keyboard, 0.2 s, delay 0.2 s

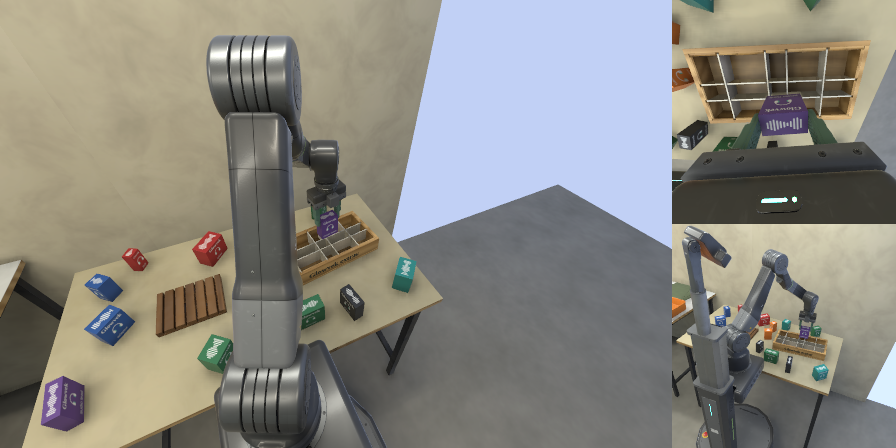R -28 585 630, 0 100 -1, 83 1 56, 62. Base. Camera 769, 0 70 72, 100 0 0

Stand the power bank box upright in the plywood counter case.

> d38 f6 w26 x2
